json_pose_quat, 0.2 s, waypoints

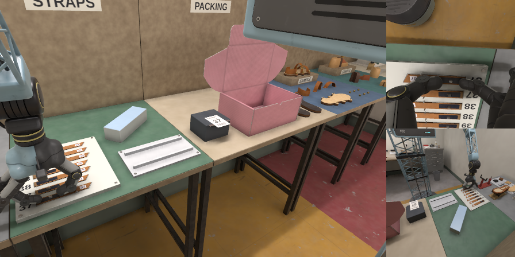R 585 402 18, -1 0 -100, 14 99 0, 33, tips 0 -29 158, 30 123 158, 0 27 159, -30 123 158. Base. Camera 12 442 496, 64 -60 -49, -66 -75 5
{"arm": {"position": [0.585, 0.402, 0.018], "rotation": [0.003, -0.071, -0.997, 0.002], "gripper": 0.033, "thumb": [0.000, -0.029, 0.158], "index": [0.030, 0.123, 0.158], "middle": [0.000, 0.027, 0.159], "ring": [-0.030, 0.123, 0.158]}, "base": [0.000, 0.000, 0.000]}

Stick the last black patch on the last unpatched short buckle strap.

{"arm": {"position": [0.585, 0.402, 0.010], "gripper": 0.029, "thumb": [0.000, -0.027, 0.157], "index": [0.030, 0.120, 0.161], "middle": [0.000, 0.024, 0.158], "ring": [-0.030, 0.120, 0.161]}}
